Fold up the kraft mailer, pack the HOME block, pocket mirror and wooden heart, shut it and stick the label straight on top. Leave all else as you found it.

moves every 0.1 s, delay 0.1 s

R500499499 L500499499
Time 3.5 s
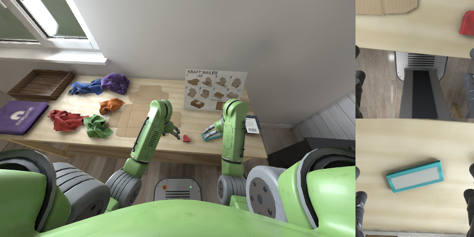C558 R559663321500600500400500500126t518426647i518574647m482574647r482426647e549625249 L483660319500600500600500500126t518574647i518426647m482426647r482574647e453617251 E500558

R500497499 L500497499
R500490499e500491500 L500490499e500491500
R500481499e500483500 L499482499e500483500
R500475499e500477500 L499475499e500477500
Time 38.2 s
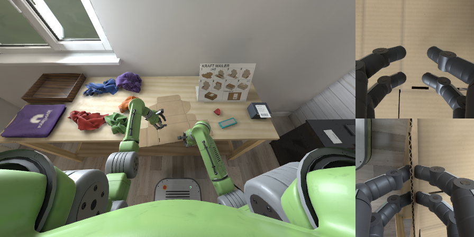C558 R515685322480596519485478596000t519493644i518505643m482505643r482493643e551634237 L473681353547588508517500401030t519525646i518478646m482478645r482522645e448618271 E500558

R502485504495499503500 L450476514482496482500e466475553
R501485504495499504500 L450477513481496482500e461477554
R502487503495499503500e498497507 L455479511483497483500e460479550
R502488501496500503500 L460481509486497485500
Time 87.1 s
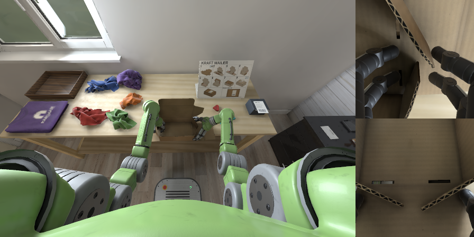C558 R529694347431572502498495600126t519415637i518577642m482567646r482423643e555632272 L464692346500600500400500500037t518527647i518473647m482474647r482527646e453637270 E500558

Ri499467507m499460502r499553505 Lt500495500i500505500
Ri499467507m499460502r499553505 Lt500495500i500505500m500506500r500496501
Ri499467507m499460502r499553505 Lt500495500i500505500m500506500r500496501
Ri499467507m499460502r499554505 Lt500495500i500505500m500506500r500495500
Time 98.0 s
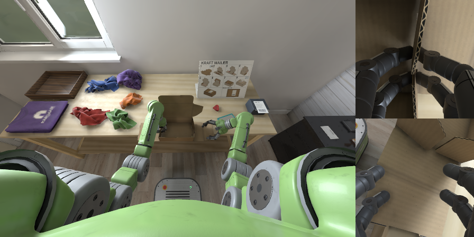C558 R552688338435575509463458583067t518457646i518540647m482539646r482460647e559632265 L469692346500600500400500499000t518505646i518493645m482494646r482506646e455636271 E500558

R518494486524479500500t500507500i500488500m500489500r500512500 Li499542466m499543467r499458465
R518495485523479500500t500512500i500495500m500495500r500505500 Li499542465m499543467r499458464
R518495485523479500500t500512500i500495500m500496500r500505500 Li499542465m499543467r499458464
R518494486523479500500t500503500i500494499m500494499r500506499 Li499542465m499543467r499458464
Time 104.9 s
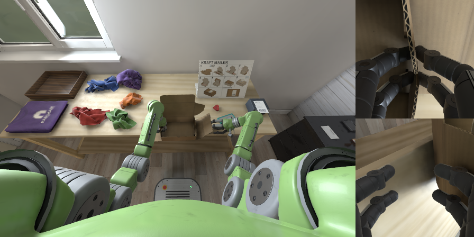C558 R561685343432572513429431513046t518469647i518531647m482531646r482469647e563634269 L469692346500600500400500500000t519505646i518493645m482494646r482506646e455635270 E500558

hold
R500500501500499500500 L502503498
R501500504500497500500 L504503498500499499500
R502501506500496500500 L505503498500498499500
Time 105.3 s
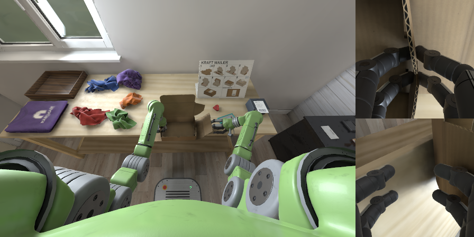C558 R561685343432572513429431513046t518469647i518531647m482531646r482469647e564634269 L470692346500600500400500500000t519505646i518493645m482495646r482506646e455635271 E500558

R502501506500496500500 L505503498499498500500
R502501505500496500500 L506503498
R501499504500496500500t500497500i500503500m500503500r500497500 L505503498500499500500
R495492503501494498500t500496500r500496500 L503503498
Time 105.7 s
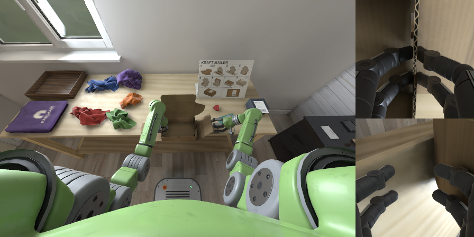C558 R562686346431572508429431509046t518469647i518531647m482531646r482469647e566632274 L472692346500600500400500497000t518505646i518493645m482495646r482506645e455635271 E500558

R488485502500492497500t500497500i500503500m500503500
R484482501500492498500
R482484501500493499500
R480487500500495500500
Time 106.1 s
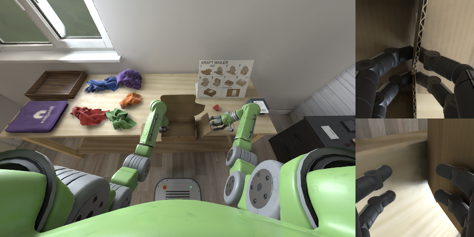C558 R558681347433574502426433502052t518466647i518533647m482534646r482466647e565630277 L473692346500600500400500497000t518505646i518493645m482494646r482506645e456635271 E500558

R479491499500497502500i500502500
R477493499500499504500i500501500
R477495499500499505500
R477497498500499506500
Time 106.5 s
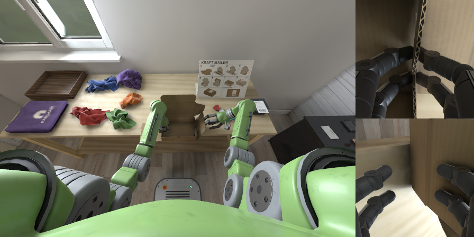C558 R549676347431572498428431498053t518466647i518534647m482534646r482466647e562629277 L473692346500600500400500497000t518505646i518493645m482494646r482506645e456635271 E500558

R478499498500500506500
R486499499
hold
R499500499m500501500
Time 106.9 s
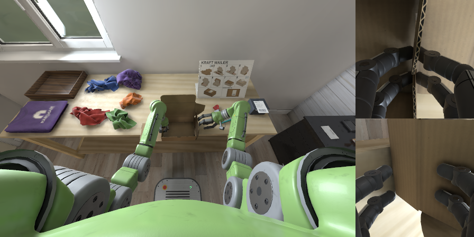C558 R541676347426568498432426497052t518466647i518534647m482534646r482466647e560630276 L473692346500600500400500497000t518505646i518493645m482494646r482506645e456635271 E500558

hold
R498500499
R493500499500500501500
R488500499500500502500m500501501
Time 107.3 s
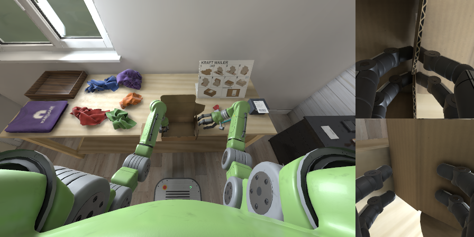C558 R541676347426567498433426498053t518466647i518534647m482534646r482466647e560630275 L473692346500600500400500497000t518505646i518493645m482494646r482506645e456635271 E500558

R485500498500500503500e496506498 Le500500500
R484500498t500499500i500501500m500502501
R484503499500500501500
R484506499t500501500i500499500m500501500r500501500
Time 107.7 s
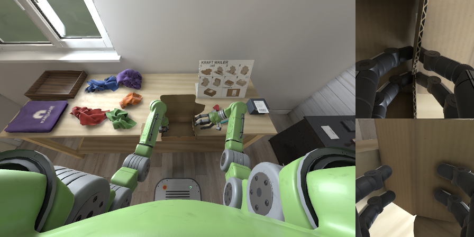C558 R535676346424565498435424498053t518466647i518534646m482533647r482466647e558632274 L473692346500600500400500497000t518505646i518493645m482494646r482506645e456635271 E500558

R485507499500500497500
R488507499500500492500
R490506498500500487500t500501500m500503501
R492505498500500484500t500503500i500497500m500499501r500503500
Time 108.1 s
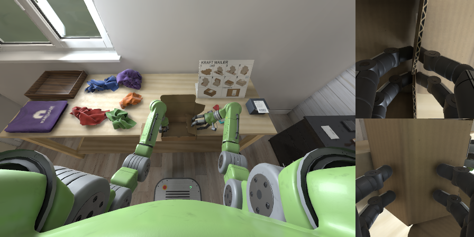C558 R530678346427568498432427498051t518466647i518534646m482532646r482466647e556633273 L473692346500600500400500497000t518505646i518493645m482494646r482506645e456635271 E500558

R494505499501500482500t500504499i500495499m500496499r500505499
R495505499501500481500t500511498i500485497m500484497r500516497
R496505499500500481500t500517495i500476493m500474493r500524493
R496505499500500482500t500508498i500488497m500487497r500513497
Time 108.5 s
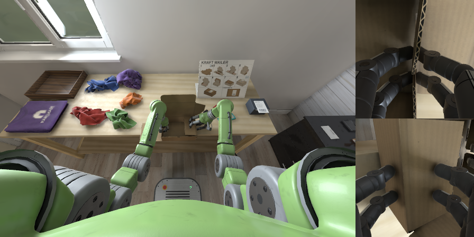C558 R528681346446584499416446498042t518471646i518529646m482529646r482471646e552634271 L473692346500600500400500497000t518505646i518493645m482494646r482506645e456635271 E500558

R496505500501500483500t500500501i500503501m500501500r500502499
R497505500501500482500t500497501i500509503m500506502r500499500
R498506499501500482500i500505502m500504502
R500507499500500482500
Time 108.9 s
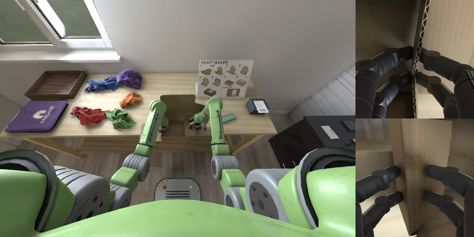C558 R528683346470595499405470498031t518476646i518522644m482522644r482477645e548634270 L473692346500600500400500497000t518505646i518493645m482494646r482506645e456635271 E500558

R502508499500500482500 L500503499i500541469m500542468r500457463
R504507499500500483500m500498500
R504505499500500488500
R504504499500500494500
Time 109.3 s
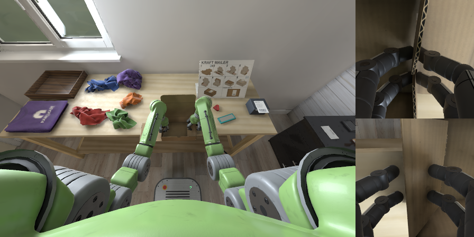C558 R529686347494600500400494498033t518475645i518524645m482523645r482477645e544634271 L473692346500600500400500497000t518505646i518493645m482494646r482506645e456635271 E500558

R504504499
R504504499500500499500
hold
R502503499
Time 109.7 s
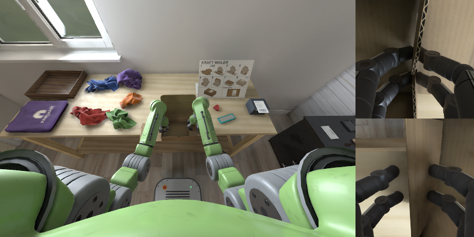C558 R530687347500600501400500498033t518475645i518524645m482523645r482477645e544634271 L473692346500600500400500497000t518505646i518493645m482494646r482506645e456635271 E500558

hold
hold
hold
hold
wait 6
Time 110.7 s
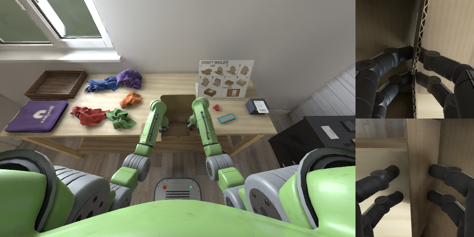C558 R530687347500600501400500498033t518475645i518524645m482523645r482477645e544634271 L473692346500600500400500497000t518505646i518493645m482494646r482506645e456635271 E500558

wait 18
Rt500504500i500495500m500494500r500505500
hold
Rr500504500
Rm500496499
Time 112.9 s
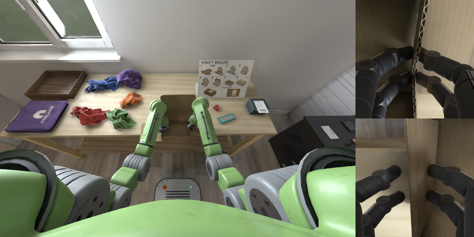C558 R530687347500600501400500498028t518478645i518522645m482521645r482480645e544634271 L473692346500600500400500497000t518505646i518493645m482494646r482506645e456635271 E500558

Rt500505499i500493498m500492498r500505499
Rt500506499i500491498m500491498r500507499
Rt500506498i500490497m500490497r500507498
Rt500506499i500490498m500489497r500508498
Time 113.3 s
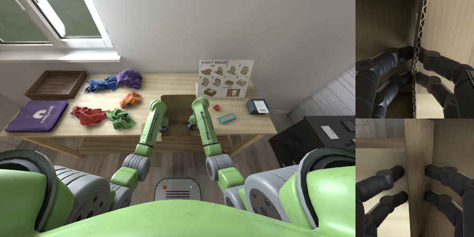C558 R530687346500600501400500498020t518482645i518518645m482518645r482485644e544634271 L473692346500600500400500497000t518505646i518493645m482494646r482506645e456635271 E500558

Rt500505499i500489497m500488497r500509498
Rt500505499i500488496m500487496r500510497
Rt500506498i500487495m500486495r500512496
R502500499499500501500t500507497i500486495m500485494r500513495 Li499541469m499543467r499457463
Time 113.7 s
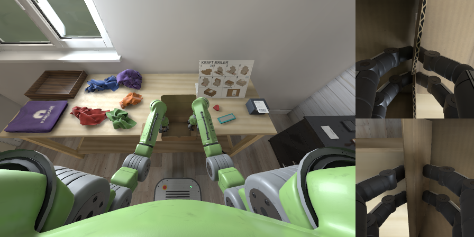C558 R530687346500600501400500498015t518485645i518516645m482516645r482486645e544634271 L473692346500600500400500497000t518505646i518493645m482494646r482506645e456635271 E500558

R502500500499500504500t500508497i500485494m500484494r500514494
R502500500500499507500i500484494m500483493r500515494
R502500499500499508500t500509496i500483493m500482492r500516493
R502500499500500508500t500510496i500482492m500481491r500518492
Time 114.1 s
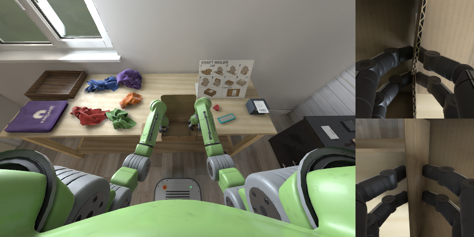C558 R530687346493600500400493497013t518486644i518515645m482515645r482486644e544634271 L473692346500600500400500497000t518505646i518493645m482494646r482506645e456635271 E500558

R502499499499500508500i500480491m500480491r500519492
R501499499499500507500t500511495i500479490m500478490r500519491
Rt500511495i500477489m500477489r500520491
Rt500512494i500476488m500475487r500521490
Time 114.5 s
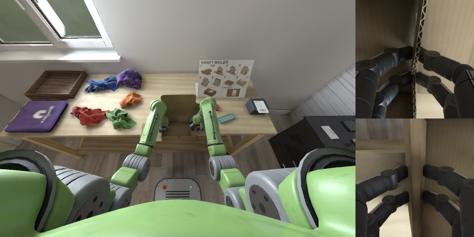C558 R530687346483599499401483497012t518487644i518516645m482515645r482487644e546634270 L473692346500600500400500497000t518505646i518493645m482494646r482506645e456635271 E500558

Ri500475487m500474487
Rt500513494i500474486m500473486r500522489
Rt500514494i500473486m500472485r500524489
Rt500515493i500472485m500471484r500525488
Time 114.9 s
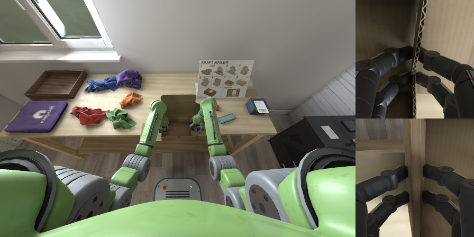C558 R530687346483599500401483497012t518487644i518515645m482515645r482487643e546634270 L473692346500600500400500497000t518505646i518493645m482494646r482506645e456635271 E500558

Ri500471484r500526487
Rt500516492i500470483m500470482r500527486
Rt500517492m500469482r500528485
Rt500518491i500471482m500470482r500529484
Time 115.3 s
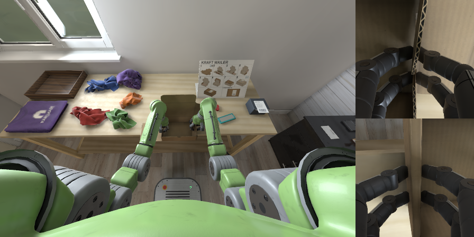C558 R530687346483599499401483497009t518488643i518512644m482512644r482488643e546634270 L473692346500600500400500497000t518505646i518493645m482494646r482506645e456635271 E500558

hold
R500499500500500502500t500517490i500474484r500529483
R500499500500500505500t500518490m500473483
R500499500500500508500t500519490i500472483m500472483r500530482
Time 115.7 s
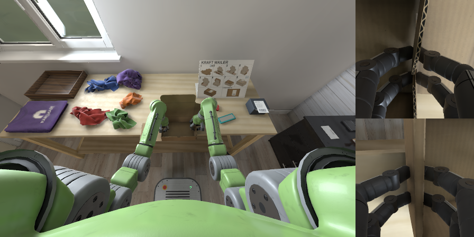C558 R530687346481598499402481498004t518490643i518509643m482509643r482490643e547634270 L473692346500600500400500497000t518505646i518493645m482494646r482506645e456635271 E500558

R500499499500500509500t500519489i500471481m500470481r500531481
R501499499500500508500t500520489i500470480m500469480r500532480
R500499499500499508500t500520488i500468478m500468478r500533479
R500499500500500507500t500520488i500467477m500466476r500533478
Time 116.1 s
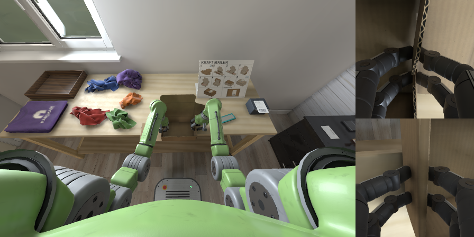C558 R530687346471596500404471498003t518491642i518510643m482510644r482490643e548634270 L473692346500600500400500497000t518505646i518493645m482494646r482506645e456635271 E500558

R499498500500500504500
hold
hold
R499499499500499500500
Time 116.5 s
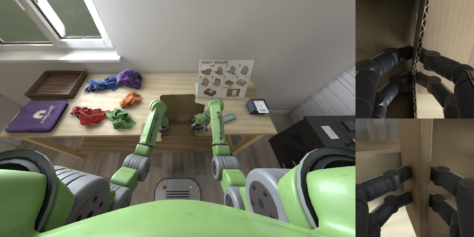C558 R530687346467594500406467498003t518491642i518510644m482510644r482490642e549634270 L473692346500600500400500497000t518505646i518493645m482494646r482506645e456635271 E500558

R498500499500499492500t500514492i500472482m500471481r500526485
R497501499500500483500t500510496i500478487m500477487r500520490
R496501499500500478500t500507497i500482490m500482490r500516493
R496501499501500478500t500506498i500487493m500486493r500513495
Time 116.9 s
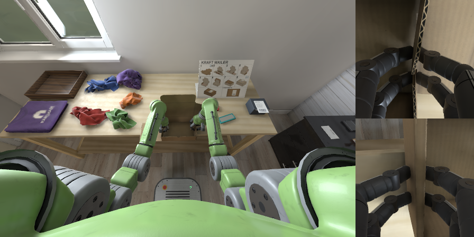C558 R530687346484599500401484498004t518490643i518509643m482509643r482490643e547634270 L473692346500600500400500497000t518505646i518493645m482494646r482506645e456635271 E500558

R497502499501500485500t500505498i500490495m500489495r500512495
R499504499500500493500t500505498i500493497m500492497r500511496
R500506499499500497500t500505498i500495498m500494497r500510496
R500507499500499497500t500504499m500494498
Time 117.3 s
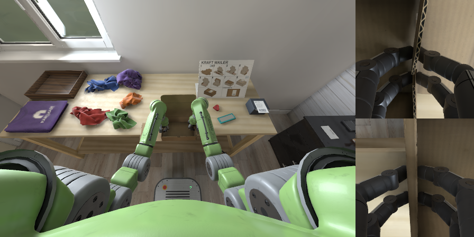C558 R530688347502600501400502498005t518488644i518509642m482509643r482488644e543634271 L473692346500600500400500497000t518505646i518493645m482494646r482506645e456635271 E500558

R500507499i500496498m500495498
Rt500503499i500496499r500509497
R500506499499500500500m500496499
hold
